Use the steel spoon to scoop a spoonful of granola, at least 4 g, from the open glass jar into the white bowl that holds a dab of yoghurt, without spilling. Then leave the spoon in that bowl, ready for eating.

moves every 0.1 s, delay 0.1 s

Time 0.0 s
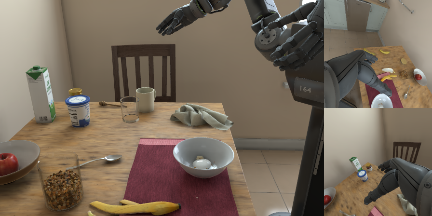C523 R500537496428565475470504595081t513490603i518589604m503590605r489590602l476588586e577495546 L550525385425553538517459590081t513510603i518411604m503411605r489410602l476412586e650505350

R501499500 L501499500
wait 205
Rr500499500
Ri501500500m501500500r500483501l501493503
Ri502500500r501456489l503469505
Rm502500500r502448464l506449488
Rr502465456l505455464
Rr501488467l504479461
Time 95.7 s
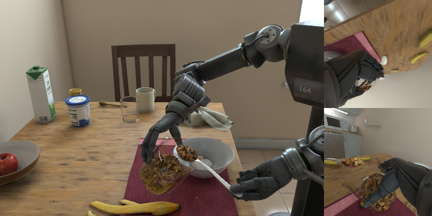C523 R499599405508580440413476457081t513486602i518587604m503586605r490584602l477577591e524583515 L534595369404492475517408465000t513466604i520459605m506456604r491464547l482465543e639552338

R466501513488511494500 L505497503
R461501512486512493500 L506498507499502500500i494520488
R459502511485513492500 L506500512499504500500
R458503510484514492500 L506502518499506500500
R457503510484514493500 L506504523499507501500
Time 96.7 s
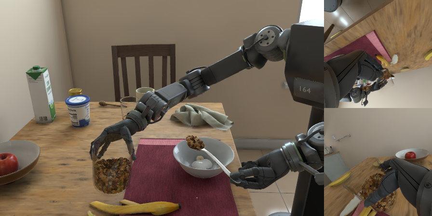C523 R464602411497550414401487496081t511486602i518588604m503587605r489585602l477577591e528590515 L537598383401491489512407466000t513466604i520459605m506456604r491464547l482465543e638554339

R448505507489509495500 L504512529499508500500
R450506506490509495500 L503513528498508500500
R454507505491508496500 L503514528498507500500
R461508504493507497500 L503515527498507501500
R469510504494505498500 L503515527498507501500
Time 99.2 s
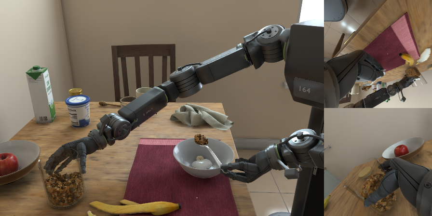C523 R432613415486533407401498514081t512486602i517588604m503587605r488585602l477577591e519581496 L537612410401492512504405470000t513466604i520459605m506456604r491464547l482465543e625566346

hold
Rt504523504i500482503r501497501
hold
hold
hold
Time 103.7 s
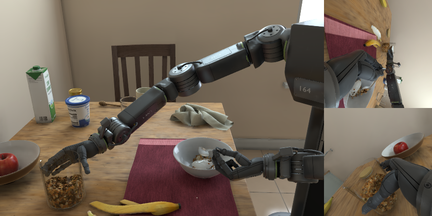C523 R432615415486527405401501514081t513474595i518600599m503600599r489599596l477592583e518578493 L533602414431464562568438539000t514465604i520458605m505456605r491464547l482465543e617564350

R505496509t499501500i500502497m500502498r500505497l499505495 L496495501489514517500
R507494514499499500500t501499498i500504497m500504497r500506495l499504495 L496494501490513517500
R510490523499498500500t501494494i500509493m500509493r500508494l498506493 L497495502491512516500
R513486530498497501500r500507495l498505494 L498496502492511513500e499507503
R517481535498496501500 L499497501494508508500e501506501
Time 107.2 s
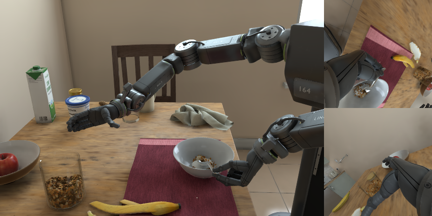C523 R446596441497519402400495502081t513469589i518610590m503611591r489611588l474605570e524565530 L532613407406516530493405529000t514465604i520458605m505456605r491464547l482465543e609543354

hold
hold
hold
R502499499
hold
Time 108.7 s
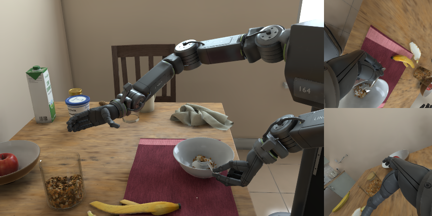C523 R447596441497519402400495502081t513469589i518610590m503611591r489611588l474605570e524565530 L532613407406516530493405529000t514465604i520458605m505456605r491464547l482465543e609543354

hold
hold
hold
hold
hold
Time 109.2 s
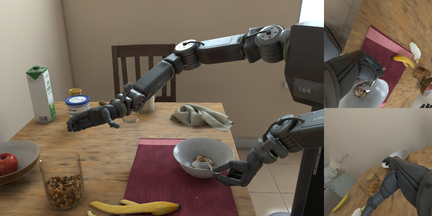C523 R447596441497519402400495502081t513469589i518610590m503611591r489611588l474605570e524565530 L532613407406516530493405529000t514465604i520458605m505456605r491464547l482465543e609543354

hold
Lt506463474i493522486
hold
hold
hold
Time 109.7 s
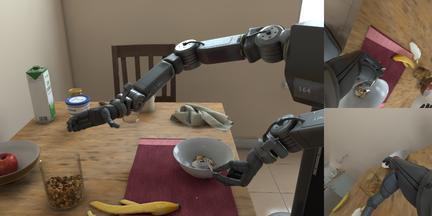C523 R447596441497519402400495502081t513469589i518610590m503611591r489611588l474605570e524565530 L532613407406516530493405529000t513465604i520458605m505456605r491464547l482465543e609543354

hold
hold
hold
hold
hold
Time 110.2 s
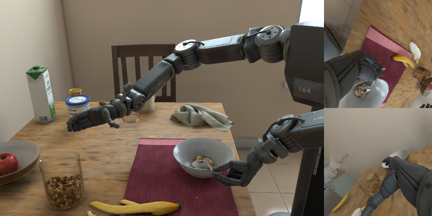C523 R447596441497519402400495502081t513469589i518610590m503611591r489611588l474605570e524565530 L532613407406516530493405529000t513465604i520458605m505456605r491464547l482465543e609543354

hold
hold
hold
hold
hold
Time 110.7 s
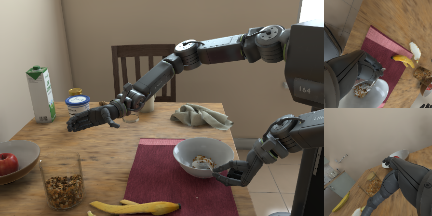C523 R447596441497519402400495502081t513469589i518610590m503611591r489611588l474605570e524565530 L532613407406516530493405529000t513465604i520458605m505456605r491464547l482465543e609543354

hold
hold
hold
Lt503479490i497512494m499509495
L502500499t501500500i500501500m500501500
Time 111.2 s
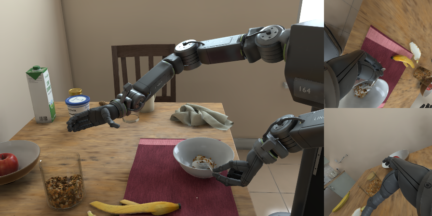C523 R447596441497519402400495502081t513469589i518610590m503611591r489611588l474605570e524565530 L532613407406516530493405529000t513465604i520458605m505456605r491464547l482465543e609543354

L502501499t501501500i502500500m500499500
hold
L501501499t501499499i501499499m500499499
Lt500500499i500498499m500499499
Lt500506500i501489500m500492500r500500501l500500501
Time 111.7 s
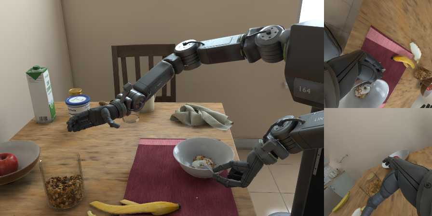C523 R447596441497519402400495502081t513469589i518610590m503611591r489611588l474605570e524565530 L532613407406516530493405529001t513468604i520456605m506454605r491464547l482465543e609543354

Lt500508500i500490500m500491500r500502505l501502502
Lm500494501r500501504l500502504
Lt500503500i499498500m500499500r500502504l500501503
Lr500500504l500500502
Lt500502500i500498500m500498500r500500504l500499503
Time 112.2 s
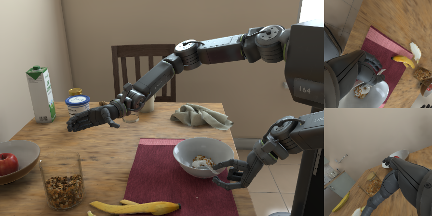C523 R447596441497519402400495502081t513469589i518610590m503611591r489611588l474605570e524565530 L532613407406516530493405529017t513476604i520446605m506446605r492466552l482467546e609543354

hold
Lt500503500i500496500m500496500l500500501
Ll500500501
hold
L502499500l501500501
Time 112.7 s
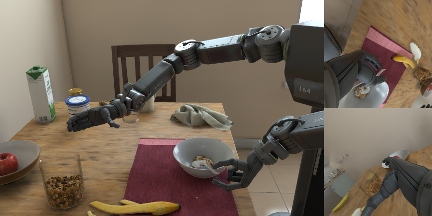C523 R447596441497519402400495502081t513469589i518610590m503611591r489611588l474605570e524565530 L532613407406516530493405529024t513479604i520442605m506442605r492466555l481466549e609543354

L504499499t500502500m500499500
L507498496l501501500
L511497493i500498500m500498500l500501500
L514495490
L516492487t500504500i500496500m500497500
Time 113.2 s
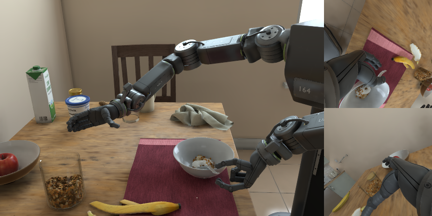C523 R447596441497519402400495502081t513469589i518610590m503611591r489611588l474605570e524565530 L534613406406516530493405529027t512480604i520441605m506441605r492466555l482467550e611543353

L517486482
L516481477499499501500i500497500m500497500
L516477472499498502500t500504500i500496500m500496500
L516474468499497502500i500497500
L516473464499496503500t500506500i500494500m500494500e537482484
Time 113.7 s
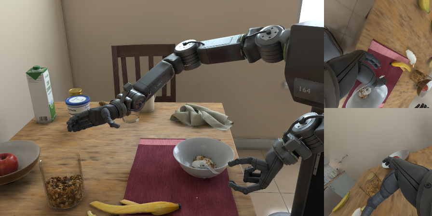C523 R447596441497519402400495502081t513469589i518610590m503611591r489611588l474605570e524565530 L541606397406515529494405530037t512485604i520435605m506436605r492466555l482467550e619537348

L516474462498496503500t500503500i500498500m500498500e540484484
L515476463498495503500t500507500i500494500m500493500e537486487
L514479466498495503500i500495500e532487491
L510484475
L507490484
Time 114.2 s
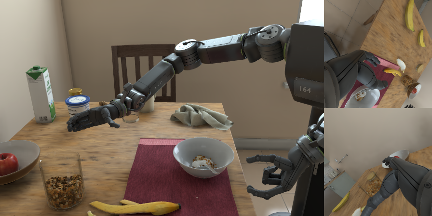C523 R447596441497519402400495502081t513469589i518610590m503611591r489611588l474605570e524565529 L547596382403512523496405532053t512493604i520428605m506428605r492466555l482467550e635530342

L504495493500499501500
L502497497
R502498500
hold
hold
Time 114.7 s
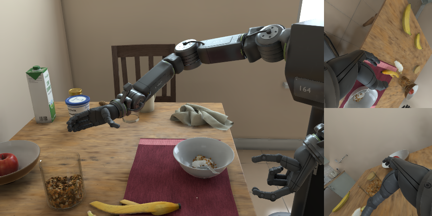C523 R447596441497519402400495502081t513469589i518610590m503611591r489611588l474605570e524565529 L548595379403511522496405532054t512494604i520427605m506427605r492466555l482467550e639529341

hold
hold
hold
hold
hold
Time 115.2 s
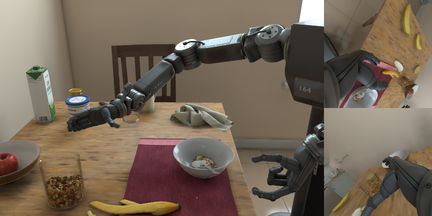C523 R447596441497519402400495502081t513469589i518610590m503611591r489611588l474605570e524565530 L548594379403511521496405532054t512494604i520427605m506427605r492466555l482467550e639529341

hold
hold
hold
hold
hold
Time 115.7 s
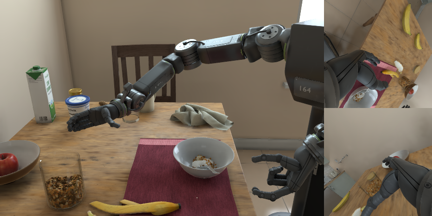C523 R447596441497519402400495502081t513469589i518610590m503611591r489611588l474605570e524565530 L548595379403511522496405532054t512494604i520427605m506427605r492466555l482467550e639529341

hold
hold
hold
hold
hold
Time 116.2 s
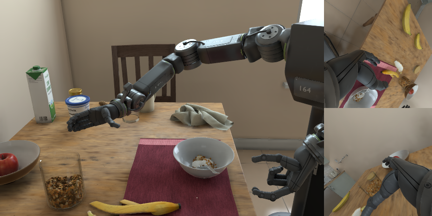C523 R447596441497519402400495502081t513469589i518610590m503611591r489611588l474605570e524565530 L548595379403511522496405532054t512494604i520427605m506427605r492466555l482467550e639529341

hold
hold
hold
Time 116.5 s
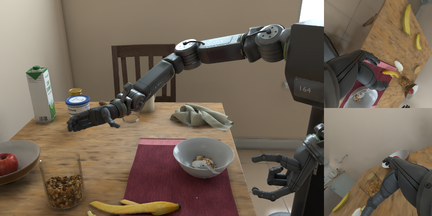C523 R447596441497519402400495502081t513469589i518610590m503611591r489611588l474605570e524565530 L548595379403511522496405532054t512494604i520427605m506427605r492466555l482467550e639529341

hold
hold
hold
hold
hold
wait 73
done
